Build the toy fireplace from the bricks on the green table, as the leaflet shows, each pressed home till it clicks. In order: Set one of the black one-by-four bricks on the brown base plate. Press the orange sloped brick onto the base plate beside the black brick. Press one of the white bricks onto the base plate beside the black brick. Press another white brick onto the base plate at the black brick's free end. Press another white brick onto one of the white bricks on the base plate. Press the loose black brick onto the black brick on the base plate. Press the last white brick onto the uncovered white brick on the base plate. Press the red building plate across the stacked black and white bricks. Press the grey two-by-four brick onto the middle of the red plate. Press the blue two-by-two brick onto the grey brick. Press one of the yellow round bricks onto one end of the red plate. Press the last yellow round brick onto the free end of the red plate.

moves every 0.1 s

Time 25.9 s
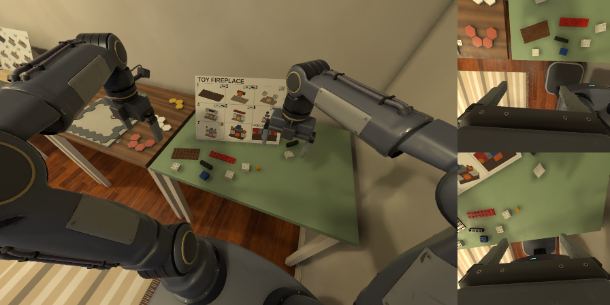C550 R542605342500600500591500458110e574544271 L433595348500600500591500458110e437536269

R500499499 L500499499
R500497499 L501497499
R501492499e500493500 L501492498e500493500
R501485498e501484500 L501485498e500484500
R500478498e500478500 L500477498e500477500
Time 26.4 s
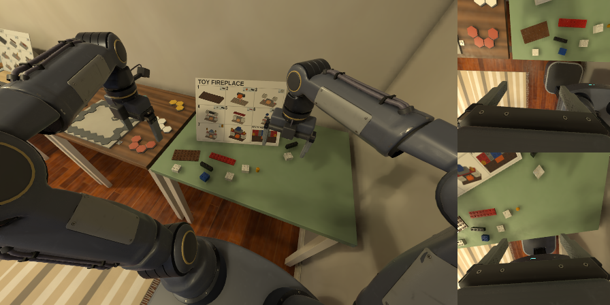C550 R542605342500600500591500459110e574546271 L433594348500600500591500458110e437537269

R500474499e499477500 L500473499e500477501
R501472499e499478500 L500472499e500478501
R501474499e500478500 L501474499e500478500
R500478498e500479500 L501477498e500479500
R500479498e500479500 L501479499e500479500
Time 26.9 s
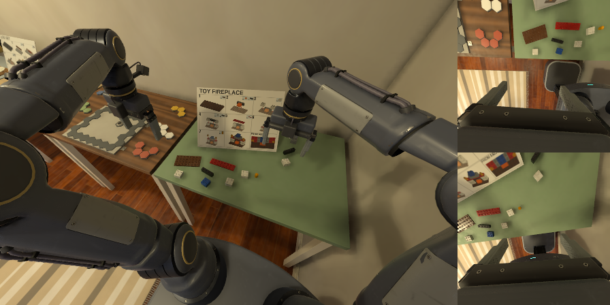C550 R542604342500600500591500458110e574545270 L433593348500600500591500458110e437537269

R500479498e500479500 L500479499e500478500
R500478499e500478500 L500478499e500478500
R501477499e500478500 L500476498e500478500
R501477499e500478500 L501477498e500478500
R501479498e501479500 L501479498e500478500
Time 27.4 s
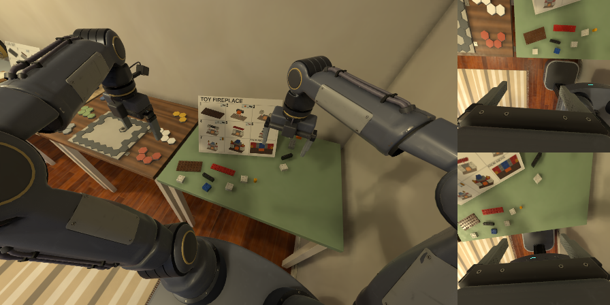C550 R542604342500600500591500458110e574545270 L433593348500600500591500458110e437537269

R500483498e501479501 L500483499e500478500
R500489499e501484501 L500489499e500483500
hold
R501499499
hold
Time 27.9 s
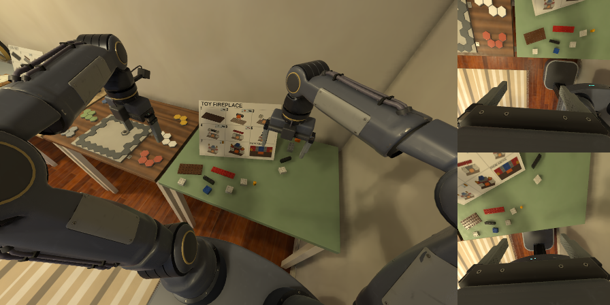C550 R542606342500600500591500458110e574544271 L433595348500600500591500458110e437536269

hold
hold
B501500503
B506499511
B514498525
B522497540
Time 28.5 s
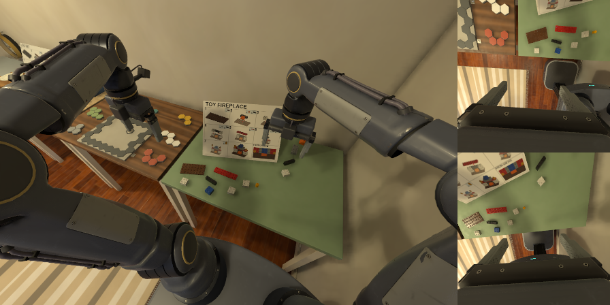C550 R542605342500600500591500458110e575544272 L433595348500600500591500458110e438536270

B528497552
B534497563
B539497572
B541496575
B542496579
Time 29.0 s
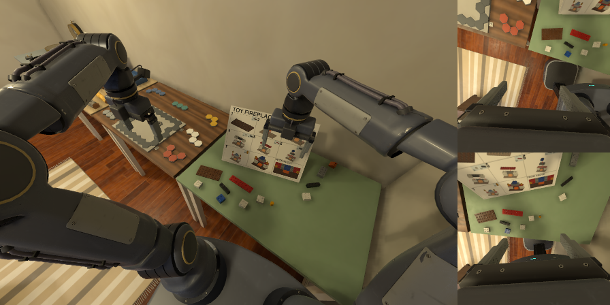C550 R542605342500600500591500458110e574544267 L433595348500600500591500458110e437536270

B542497578
B540497574
B537497569
B532497559
B525497547
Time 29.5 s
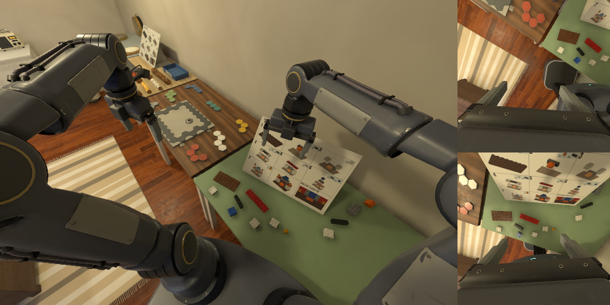C550 R542605342500600500591500458110e574544268 L433595347500600500591500458110e437536269

B519497535
B511498522
hold
hold
hold
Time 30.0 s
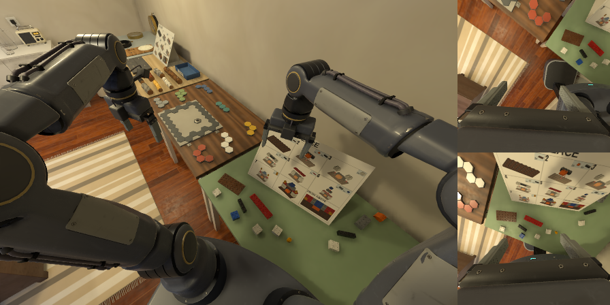C550 R542605342500600500591500459110e574544271 L433595347500600500591500458110e437536269

hold
hold
R508507495500499500476
R517515489
R529524483500498500500
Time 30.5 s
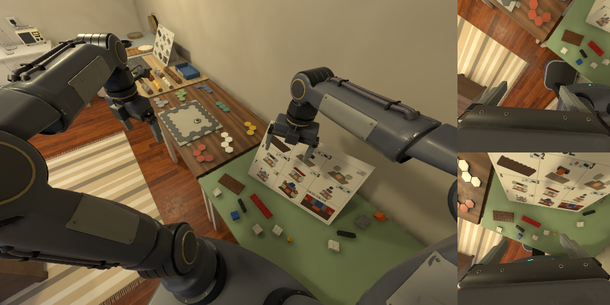C550 R546610339500600500591500460102e577544269 L433595348500600500591500458110e437536269

R536530480500497500500
R540535478500497500500
R539535478500497500500
R540536477500497500500
R540536477500497500500
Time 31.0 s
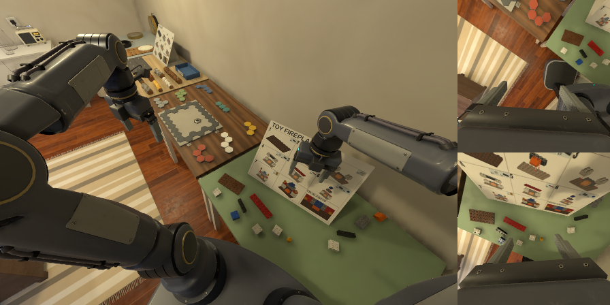C550 R566628329500600500594500465086e586543259 L433595348500600500591500458110e437536269

R541536477500497500500
R539535478500497500500
R541536478500497500500
R539535479500497500500
R539535478500497500500
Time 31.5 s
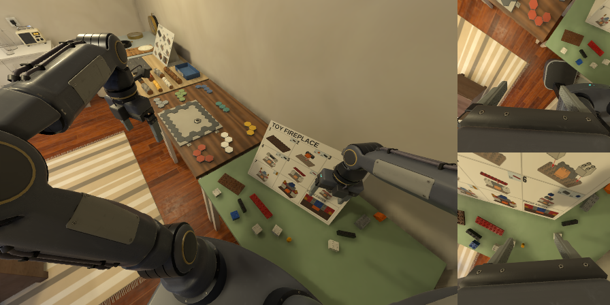C550 R587647319500600500595500470086e593544254 L433595348500600500591500458110e437536270

R540536478500497499500
R539535478500497499500
R540536478500497500500
R539536478501497500500
R539535479501497500500e523517500
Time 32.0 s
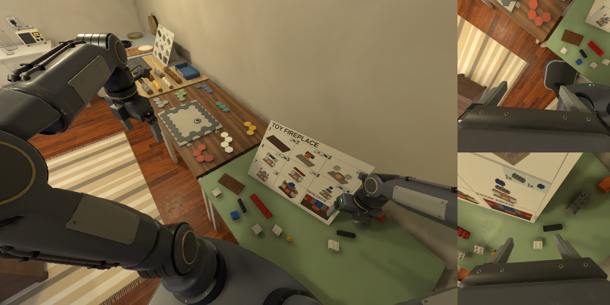C550 R607666308500600500597500475086e602550254 L433595348500600500591500458110e437536269

R538536479500497500500e524519501
R535535481500497499500e523520502
R525529486500498499500e516517504
R514520491
R505510496
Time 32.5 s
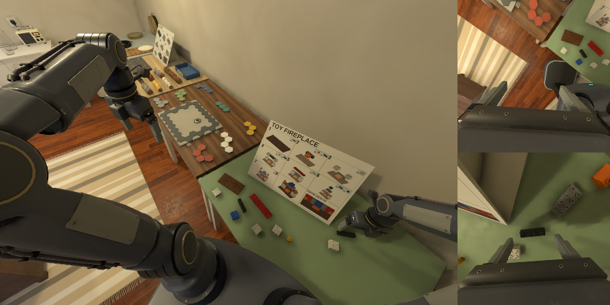C550 R620680301500600500598500479086e611558255 L433595348500600500591500458110e437536270

hold
hold
R500499500500499500500
hold
hold
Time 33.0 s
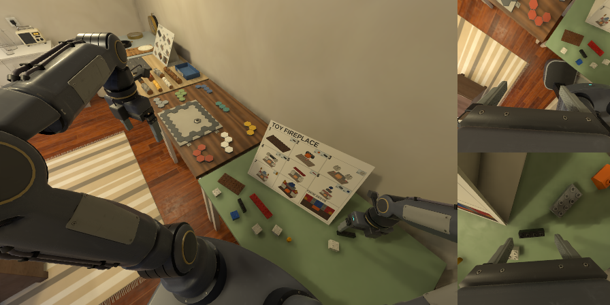C550 R620681301500600500598500479086e612559255 L433595348500600500591500458110e437536269

hold
hold
R499499499
R499499498
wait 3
R498509501
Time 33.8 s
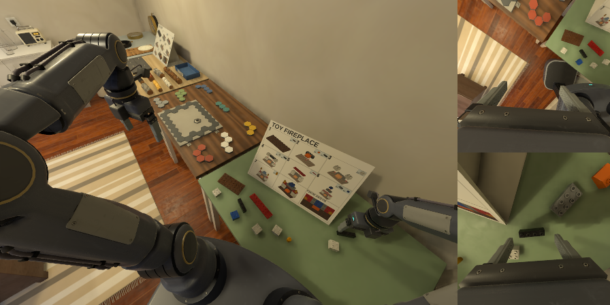C550 R620681301500600500598500479086e612559255 L433595348500600500591500458110e437536270

R496519502500499500500
R497524502
R499521501501499500460
R499513499501500500460
R500505498500500500460
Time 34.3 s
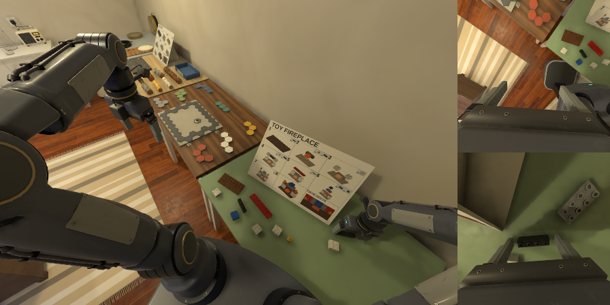C550 R619690302500600500598500480085e614565261 L433595348500600500591500458110e437536269

hold
R499499500500500500460
R499499500500500500460
R500499499500500500490
R500499499500500500490
R500499499500500500490
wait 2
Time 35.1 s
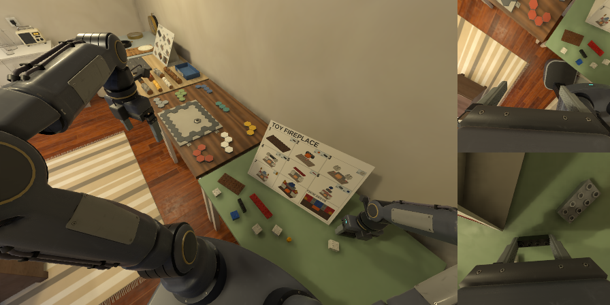C550 R619690302500600500598500480062e614565261 L433595348500600500591500458110e437536269

hold
hold
R499489499
R497477500
R489465505500501499500
R479462511500502500500
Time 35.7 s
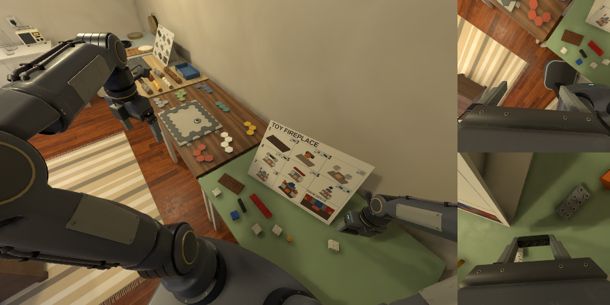C550 R617680303500600500598499479062e611560258 L433594348500600500591500458110e437536270

R467469519500504500500
R457481524500505500500
R453492526500505500500
R450497527500505501500
R451499527500505501500
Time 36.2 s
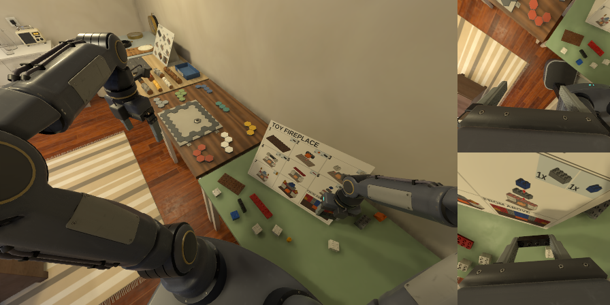C550 R594673316500600499596500471062e601554265 L433595348500600500591500458110e437536269

R451500527500505500500e482504529
R451500528501505500500
R451500527501505500500
R450499527501505500500
R451499526500505500500
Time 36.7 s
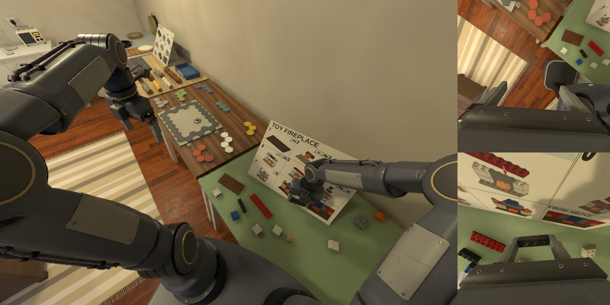C550 R569674330501600500593499463062e589556280 L433595348500600500591500458110e437536269

R451499527500505501500
R453500527500506501500
R452499528501506500500
R451499527501505500500
R451499527501505500500 L500499498
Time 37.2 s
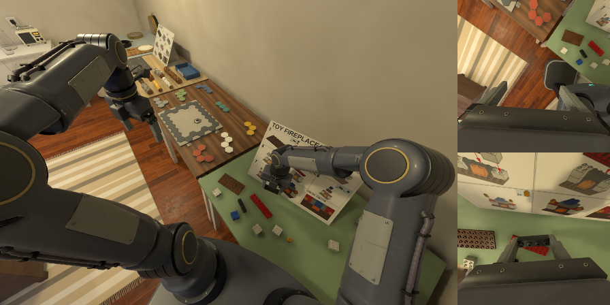C550 R544674344500600500589500454062e573561292 L433595348500600500591500458110e437536269

R451500527500505500500e470518521
R451499527500505500500
R452500527501505501500
R451501527501505501500
R453504526501505500500
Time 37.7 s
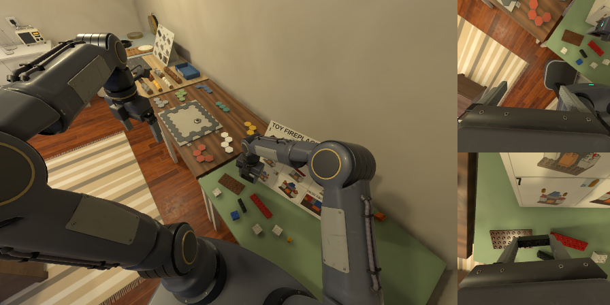C550 R518674358500600499584500446062e555571302 L433595347500600500591500458110e437536269

R458514523500505500500
R465523519500505500500
R480526511
R492521504501502500500
R500512500
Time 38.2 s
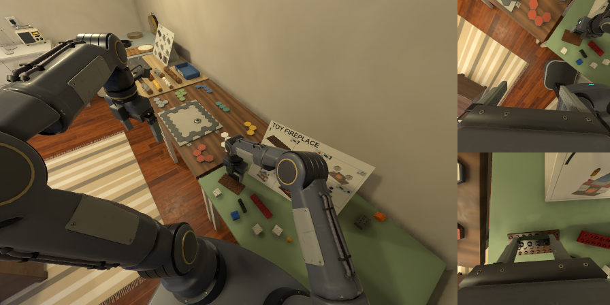C550 R506685365501600499580499440062e542586308 L433595347500600500591500458110e438536269

hold
hold
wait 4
R502499498
hold
R501499499
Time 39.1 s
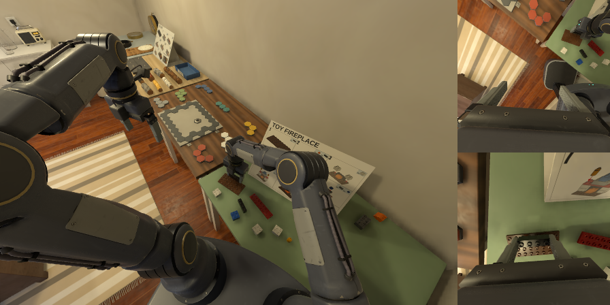C550 R507685365500600500580499441062e542586308 L433595347500600500591500458110e438536269

hold
hold
R499500499
R498501499
R498502498
R499503498
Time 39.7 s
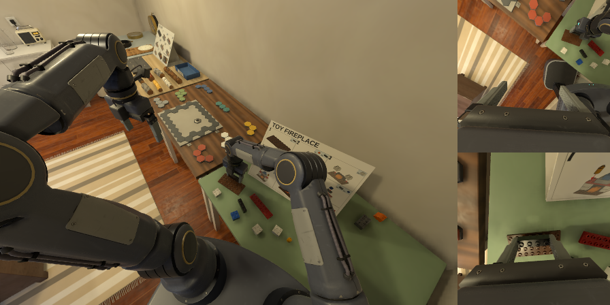C550 R506686365500600500580499441062e542587308 L433595347500600500591500458110e438536269

R501504499
R501504499
R501504499
R500505499
R501506499
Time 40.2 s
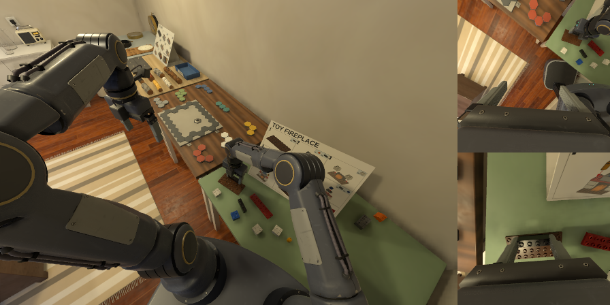C550 R506688365501600500580499441062e541589309 L433595347500600500591500458110e438536269

R501506499
hold
R501505499
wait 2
R501502498
R501500498500500500513
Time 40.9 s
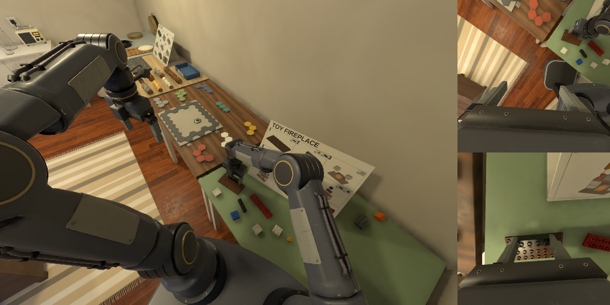C550 R506689365500600500580500441062e541589309 L433595348500600500591500458110e438536269

R501499498
hold
hold
R500499499
hold
hold
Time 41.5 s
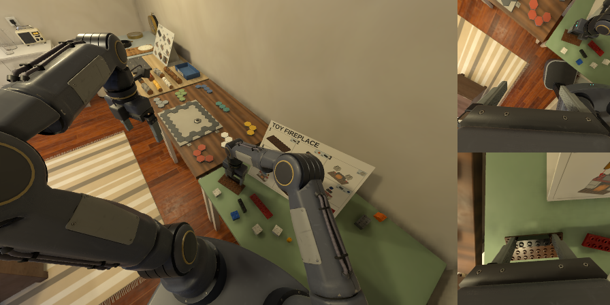C550 R506689365500600499580499441075e541589309 L433595347500600500591500458110e438536269

hold
R500488499
R501475498501500500479
R503458496
R506450493500502500500
